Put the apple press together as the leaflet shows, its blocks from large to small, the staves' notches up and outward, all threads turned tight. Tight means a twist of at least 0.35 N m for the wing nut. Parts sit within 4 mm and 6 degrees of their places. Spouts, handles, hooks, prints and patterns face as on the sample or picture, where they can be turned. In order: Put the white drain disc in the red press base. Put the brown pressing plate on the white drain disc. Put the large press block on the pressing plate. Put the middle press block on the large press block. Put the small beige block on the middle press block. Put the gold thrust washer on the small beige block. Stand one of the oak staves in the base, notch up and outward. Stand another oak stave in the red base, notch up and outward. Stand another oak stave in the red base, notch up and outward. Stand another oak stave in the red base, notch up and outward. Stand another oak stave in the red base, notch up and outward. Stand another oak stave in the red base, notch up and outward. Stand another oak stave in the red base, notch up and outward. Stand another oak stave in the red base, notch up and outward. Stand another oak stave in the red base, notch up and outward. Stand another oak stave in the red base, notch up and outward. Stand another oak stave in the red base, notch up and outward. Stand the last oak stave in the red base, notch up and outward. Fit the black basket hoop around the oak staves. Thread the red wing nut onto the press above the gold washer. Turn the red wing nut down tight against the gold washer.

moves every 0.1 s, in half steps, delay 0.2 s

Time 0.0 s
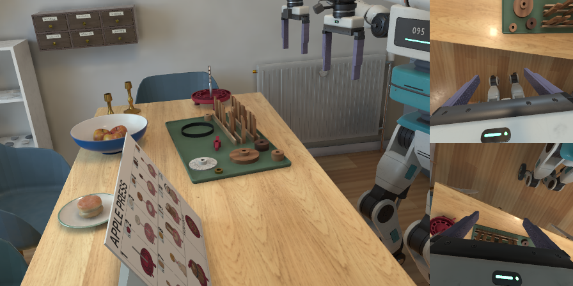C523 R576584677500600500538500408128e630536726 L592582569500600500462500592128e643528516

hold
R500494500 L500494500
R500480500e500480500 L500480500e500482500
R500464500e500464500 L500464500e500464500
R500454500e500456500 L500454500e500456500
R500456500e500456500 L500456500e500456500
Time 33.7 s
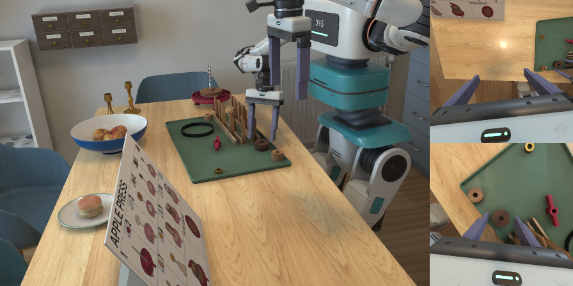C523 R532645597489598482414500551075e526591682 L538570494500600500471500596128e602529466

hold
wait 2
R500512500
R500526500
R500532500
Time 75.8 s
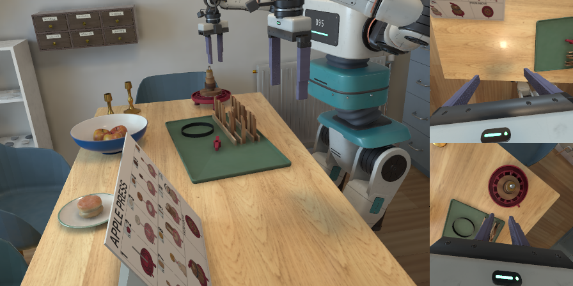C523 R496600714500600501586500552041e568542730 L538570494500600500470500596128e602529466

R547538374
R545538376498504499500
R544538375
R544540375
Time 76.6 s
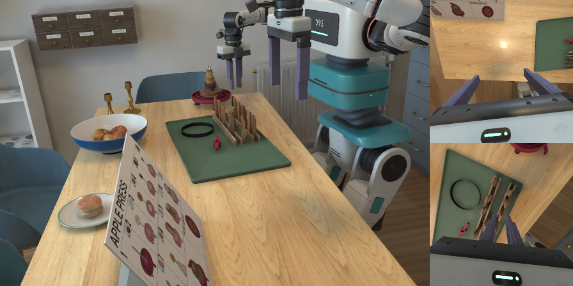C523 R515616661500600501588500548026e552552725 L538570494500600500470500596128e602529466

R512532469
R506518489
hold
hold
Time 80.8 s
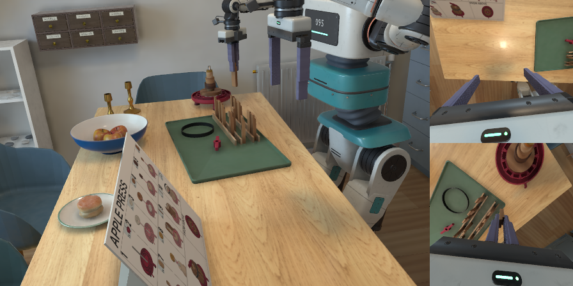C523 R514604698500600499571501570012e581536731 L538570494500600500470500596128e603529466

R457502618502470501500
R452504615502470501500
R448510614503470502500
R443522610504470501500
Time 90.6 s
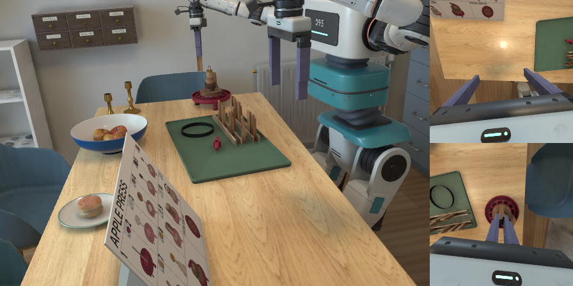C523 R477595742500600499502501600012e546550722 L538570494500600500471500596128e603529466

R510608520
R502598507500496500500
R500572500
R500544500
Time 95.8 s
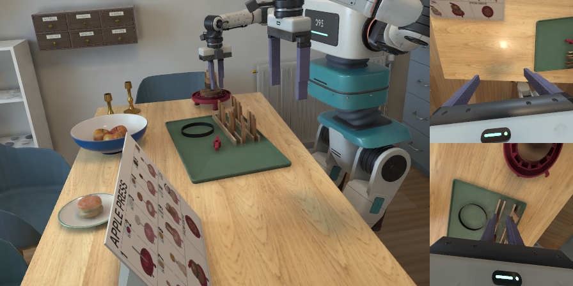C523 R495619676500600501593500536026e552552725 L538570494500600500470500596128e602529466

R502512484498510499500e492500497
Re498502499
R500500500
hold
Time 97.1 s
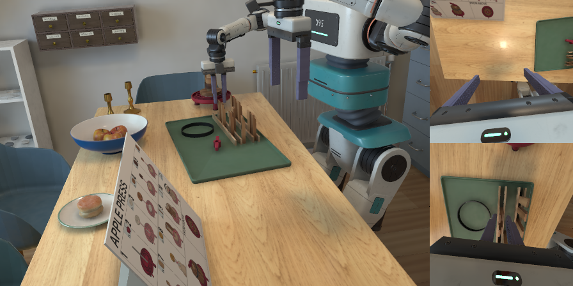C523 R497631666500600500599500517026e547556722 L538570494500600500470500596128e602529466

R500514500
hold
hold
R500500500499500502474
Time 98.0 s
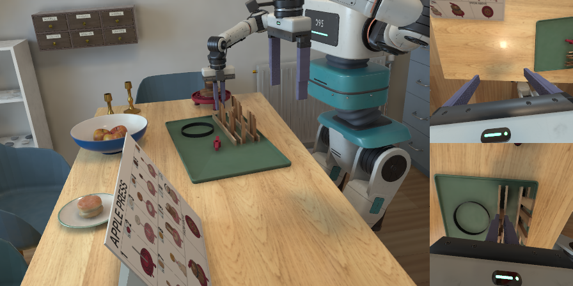C523 R497637666499600500599501517013e546557721 L538570494500600500470500596128e602529466

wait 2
R500486500
R499468502
R496440505500498500500
R492418514500490500500
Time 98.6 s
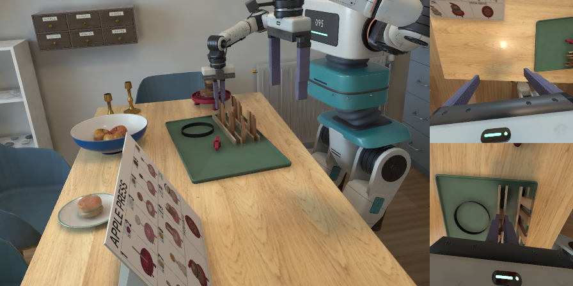C523 R497635666499600500599501517012e546557721 L538570494500600500471500596128e602529466

R475414542500466500500
R458424574501442498500
R449442595501428498500
R449456605500420500500
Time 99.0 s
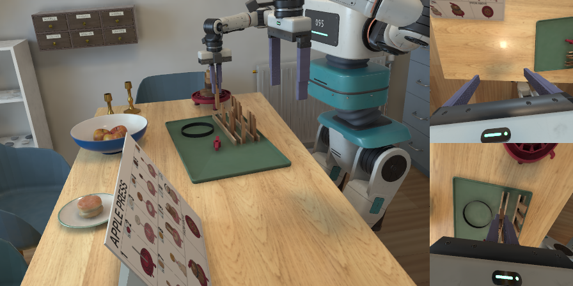C523 R493618672500600500594501534012e548554723 L538570493500600500471500596128e602529466

R453466610502414501500
R456472615503412502500
R461474619502412501500
R468472620502412501500
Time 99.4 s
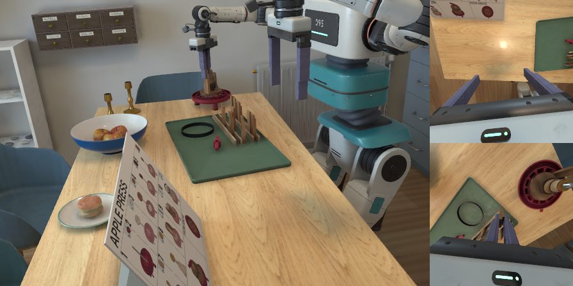C523 R484610692501600499564500577012e551551724 L538570494500600500471500596128e602529466

R477474618503412502500
R481476619503414502500
R488482617502416501500
R492490615503418500500
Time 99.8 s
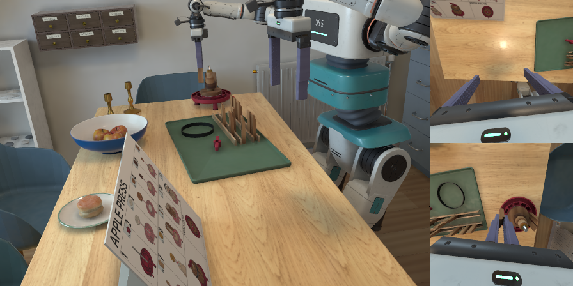C523 R477603721500600499496501600012e551550724 L538570494500600500471500596128e603529466

R495516608504426501500
R501548597503434502500
R503574565504454501500
R499590527
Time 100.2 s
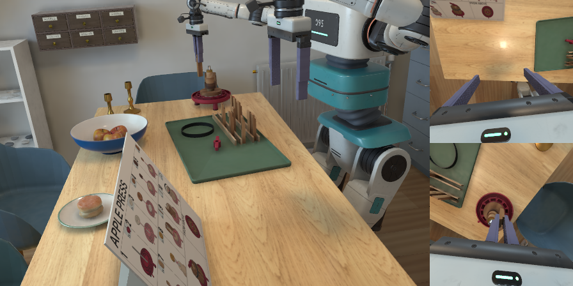C523 R476604745500600499443501582012e546551722 L538570494500600500470500596128e603529466

R498580506
R499552502
R500526500
hold
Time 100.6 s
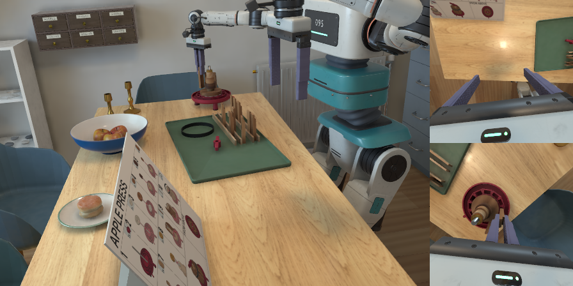C523 R476621751500600501432500573012e545554721 L538570494500600500470500596128e603529466

hold
hold
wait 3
R502506501500498500500
R502512501
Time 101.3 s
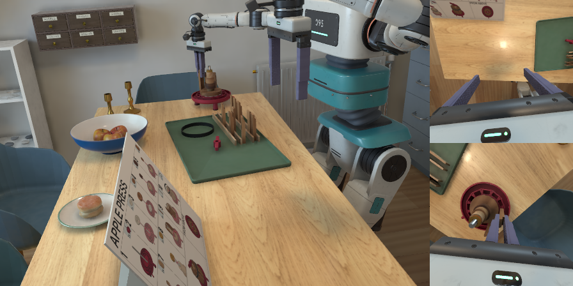C523 R476623751500600501432500573012e545555721 L538570494500600500470500596128e602529466

R502518501
R500520500
R500520500
R500518500
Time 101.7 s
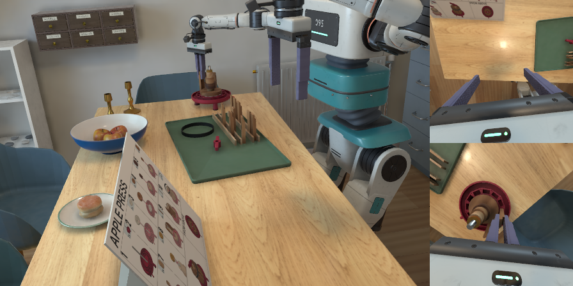C523 R476625751500600501431500573012e545555721 L538570494500600500471500596128e602529466

R500510500
hold
hold
R500502500499500502511
hold
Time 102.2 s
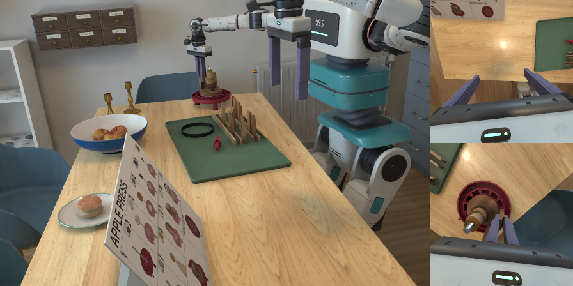C523 R476628751500600501431500573012e545556721 L538570494500600500471500596128e602529466

hold
hold
hold
hold
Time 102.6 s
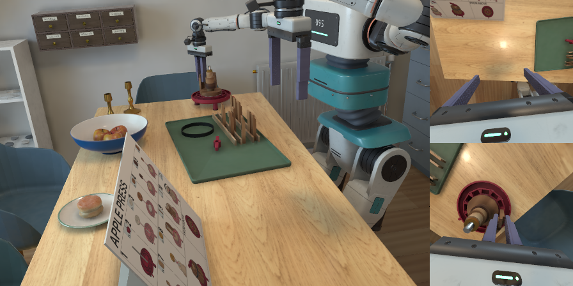C523 R476628751499600500431499573023e546556721 L538570494500600500471500596128e602529466

hold
hold
hold
hold
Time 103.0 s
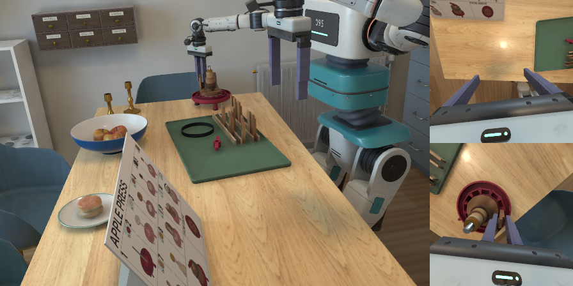C523 R476628751499600500431500573023e546556721 L538570494500600500470500596128e602529466

R500484500
R500462500
R500430500
R501406493501502498500
R500408457500520497500
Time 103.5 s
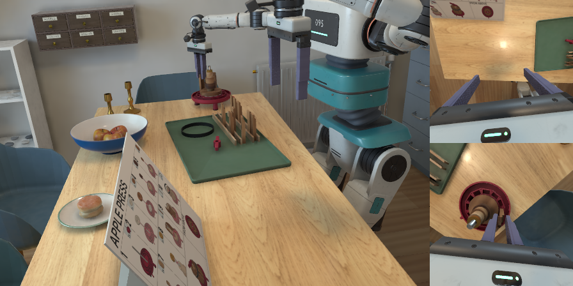C523 R476623751499600500431499573023e546555721 L538570494500600500470500596128e602529466

R502428416498538499503
R508464388500552500500
R511494372500560500500
R514514364498564499500
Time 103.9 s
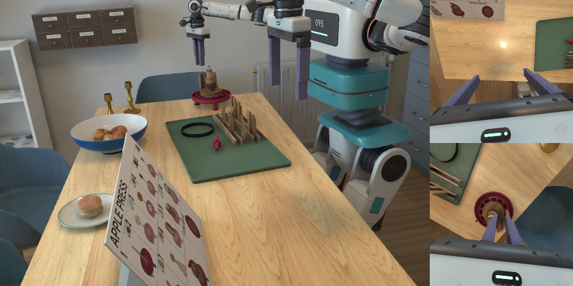C523 R476605739499600500446499584023e548551723 L538570494500600500471500596128e602529466

R518522362497564498500
R522526363496564499500
R526526366497564500500e491502498
R530524366497564500500e484502495
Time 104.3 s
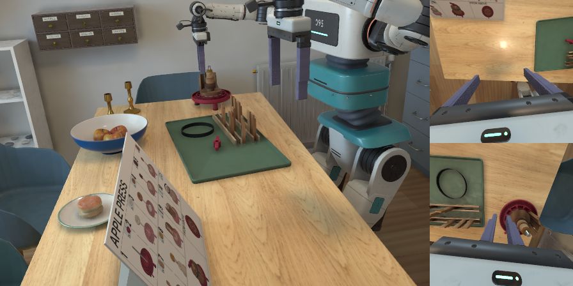C523 R480608710500600501490499600026e552550725 L538570494500600500470500596128e602529466

R533524366497564498500
R534524367497562498500
R537524370498562499500
R543524372497564500500
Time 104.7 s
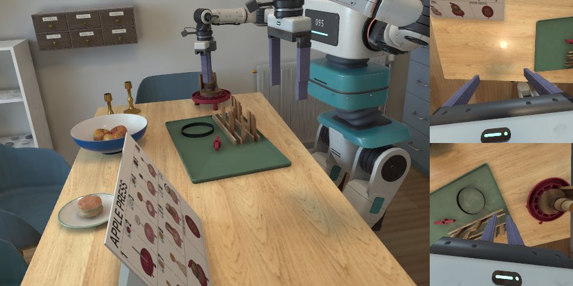C523 R486613682500600501537499593026e549552723 L538570494500600500470500596128e602529466

R547524374497564500500
R548522375498564499500e444526454
R550524377498562499500
R548524388498558499500
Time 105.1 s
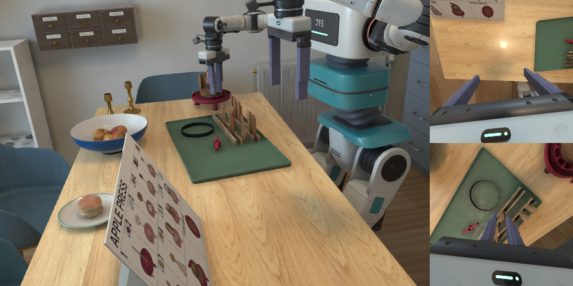C523 R495618654499600500575500566026e539557717 L538570494500600500470500596128e602529466

R546526404498552499500
R534524433497538500500
R521520460497522500500
R508512483
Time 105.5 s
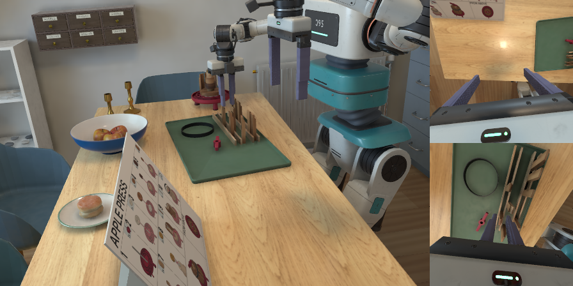C523 R505623631500600500595500531026e527564704 L538570494500600500470500596128e602529466

hold
hold
hold
hold
hold
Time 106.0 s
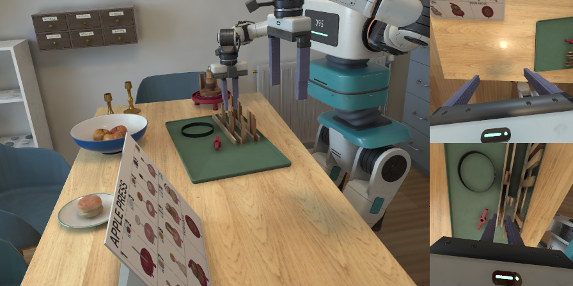C523 R507625628499600499597501525026e525567701 L538570494500600500471500596128e602529466

hold
R500512500
R500524500501502498500
R500540500
R500550500
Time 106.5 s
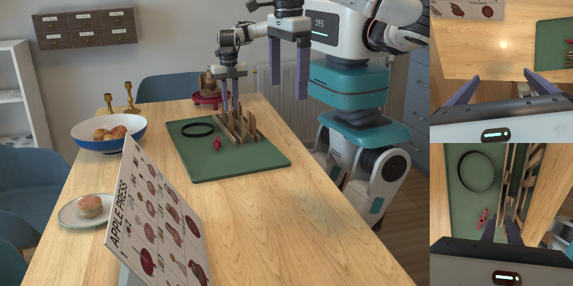C523 R507627628500600499597500525026e525567701 L538570494500600500470500596128e602529466

R500544500
R500530500502500501500
R500516500
hold
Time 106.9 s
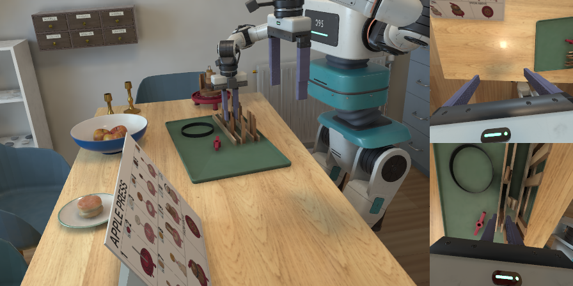C523 R507636628500600500597500525026e526570700 L538570494500600500470500596128e602529466

hold
R500498500500500500474
hold
hold
hold
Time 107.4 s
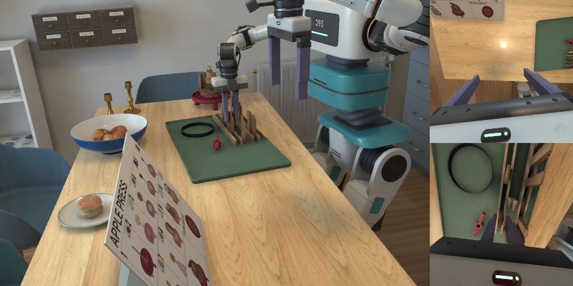C523 R507637628500600501597500525025e526571700 L538570494500600500470500596128e602529466

hold
hold
R500484500
R500464500
R500432500
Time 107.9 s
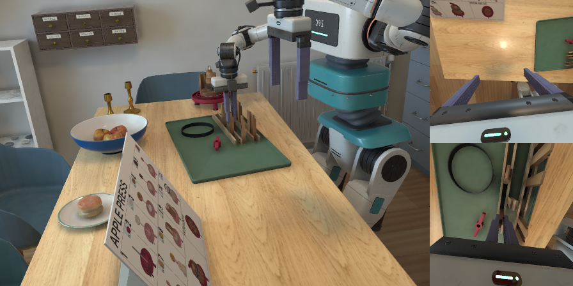C523 R507637628500600501597500525012e526571700 L538570494500600500470500596128e602529466

R499406504500496500500
R490396530500480500500e501450518
R481404564501460498500e519444540
R472430595500442497500
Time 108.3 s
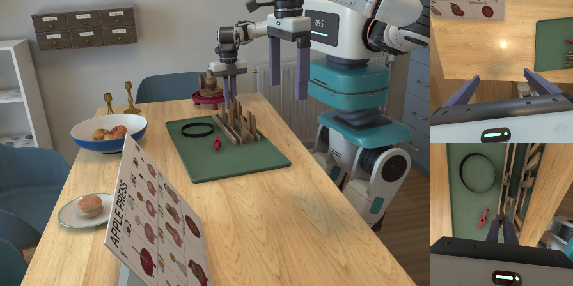C523 R506623628499600500597501526012e525566700 L538570494500600500470500596128e602529466

R465456614501428498500
R463474623500420500500
R461484626502416501500
R461488626502416501500
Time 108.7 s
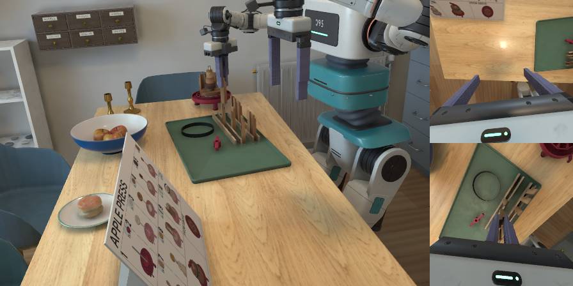C523 R500607650500600500574500568012e534556712 L538570494500600500471500596128e602529466

R461488626502416501500
R459486628502416501500
R459486628502416501500
R461488626502416501500
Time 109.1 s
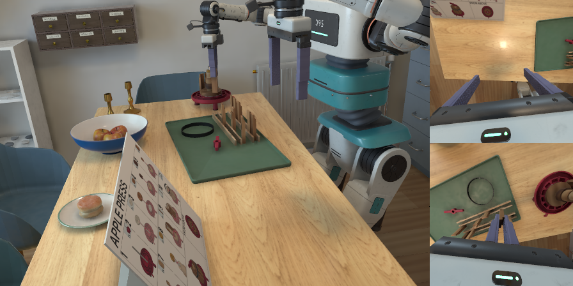C523 R492604678500600500520500598012e548551723 L538570494500600500470500596128e603529466

R461488626502416501500
R459488628502416501500
R461488626502416501500
R461492622502418501500
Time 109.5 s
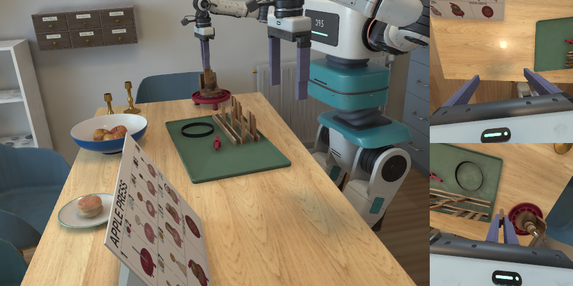C523 R484601702500600499467501594012e554549726 L538570494500600500470500596128e603529466

R461498616503420502500
R464524609503426502500
R466552600503432502500
R477580566503454500500
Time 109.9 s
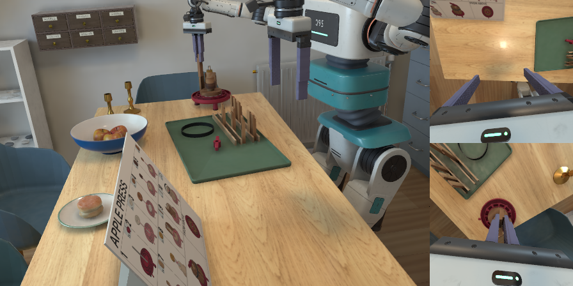C523 R476600732500600498415501553012e549550723 L538570494500600500471500596128e603529466

R488598526e493514492
R495584504504496501500e506516502
R498554499e508512503
R500528497
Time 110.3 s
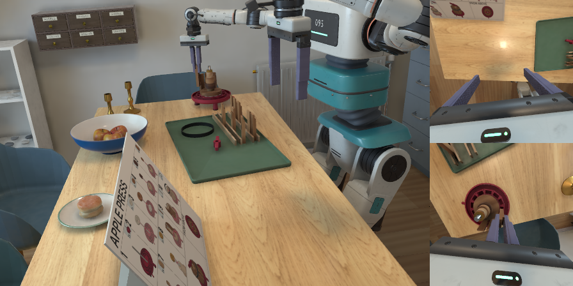C523 R472618744500600500404501529012e542553719 L538570494500600500471500596128e603529466

hold
hold
hold
hold
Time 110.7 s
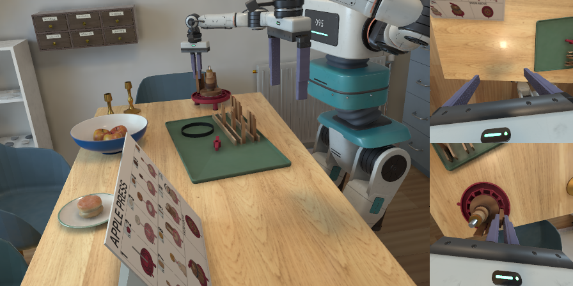C523 R472623744500600500404500529012e543555720 L538570494500600500471500596128e602529466

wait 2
R500506500
R500512500498498499500
R500518500
R500520500
R501520498
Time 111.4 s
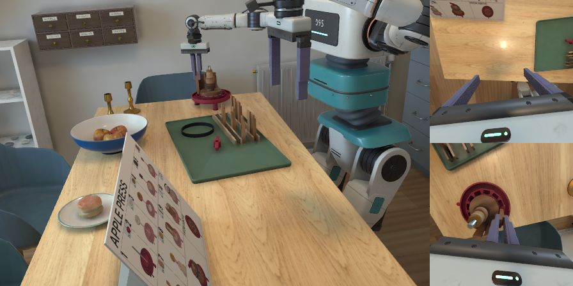C523 R472624744500600499404500528012e543555719 L538570494500600500470500596128e602529466

R500518500
R500510500
hold
hold
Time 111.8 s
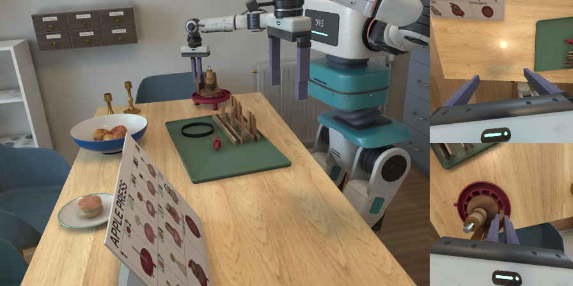C523 R472628744500600499404500528012e543557719 L538570494500600500471500596128e602529466

R500502500499500502511
hold
R500502500500500500500
hold
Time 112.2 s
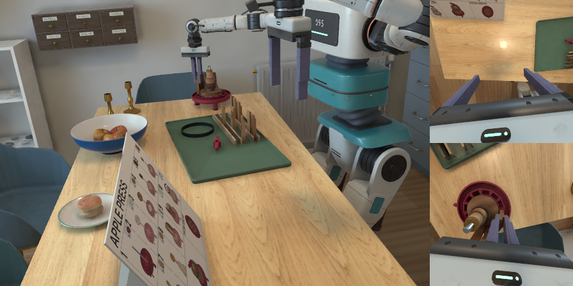C523 R472628744499600499404500528012e543557719 L538570494500600500471500596128e602529466

hold
hold
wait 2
R500484500
R500466500
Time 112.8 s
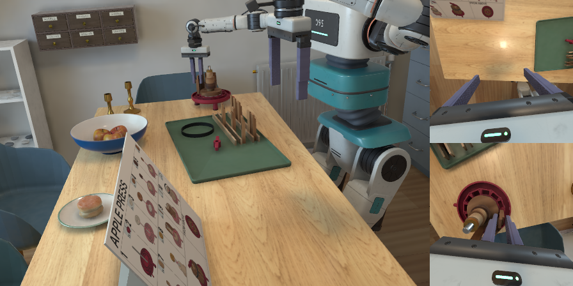C523 R472628744500600499404500528023e543557719 L538570494500600500470500596128e602529466

R501436498
R502412491500506500500
R513418460500530500500
R529440424500556500503
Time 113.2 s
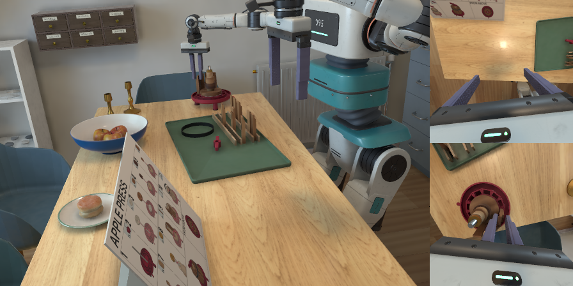C523 R472621744500600499404500528023e543555720 L538570494500600500470500596128e602529466

R539470401500572500500
R542496391498580499500
R542514386497584498500
R544520385497584498500
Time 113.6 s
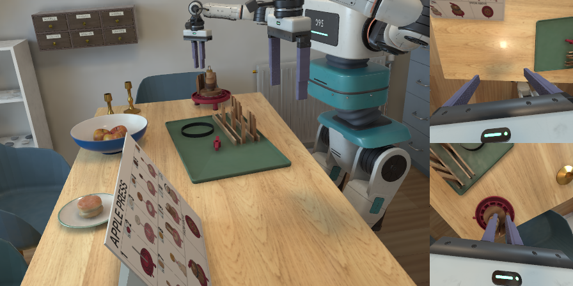C523 R477607730498600500420499560023e552550725 L538570494500600500471500596128e602529466

R543522382498586499500
R546524379497588500500
R545524376496590499500
R545524376497590498500
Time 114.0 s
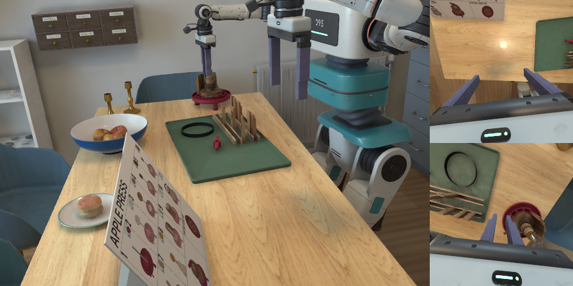C523 R485610708499600501463499593026e558548727 L538570494500600500470500596128e602529466

R544524377497588498500
R543522382498586499500
R542522383497586500500e453524476
R544522385497586500500e444526464
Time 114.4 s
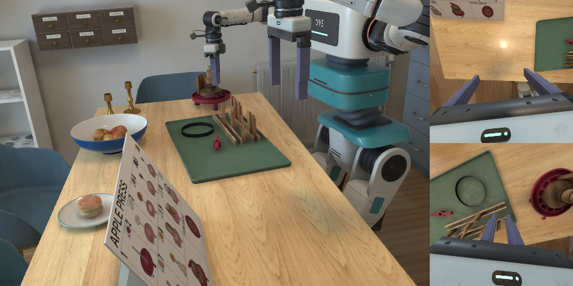C523 R495615679499600501536499593026e554551726 L538570494500600500470500596128e602529466

R543522389498582499500e439534458
R538526398498576499500e440536454
R529526416498562499500
R519522446498542499500
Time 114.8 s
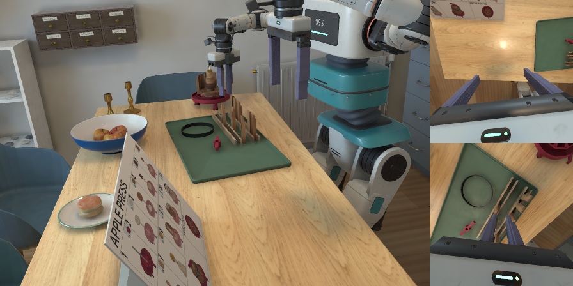C523 R504620654499600501584500555026e542557719 L538570494500600500471500596128e602529466

R511518473498522499500
hold
R501502498500502500500
R500500500
